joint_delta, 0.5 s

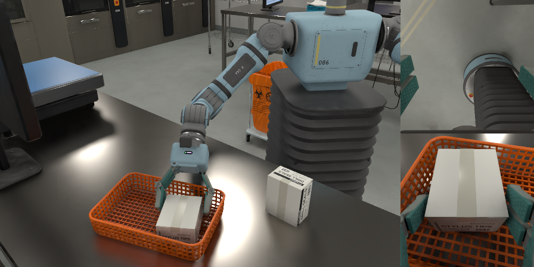R joints 24 46 84 -142 54 7, 568 -494 38, 82 -15 -55, -18 -98 0, 91. L joints 65 0 45 0 -110 0, 552 212 0, 0 0 -100, 0 -100 0, 120. Torso joints 306. Camera 1148 -455 529, -88 1 -47, 3 100 -3

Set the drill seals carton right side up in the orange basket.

R552540534579581453509 L500500501500500500500
